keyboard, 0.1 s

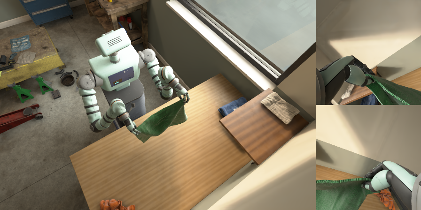R -93 980 348, 52 83 -21, 19 -35 -92, 0, tips 13 31 105, 19 40 105, 7 42 106. L 180 854 493, 33 86 -39, -69 50 52, 0, tips 13 -32 105, 19 -42 106, 4 -43 105. Base. Camera 1342, 2 88 48, 100 -3 0

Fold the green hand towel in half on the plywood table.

R> a7 r5 s3 k1 q1 j4 L> f11 w2 i2 e2 j1
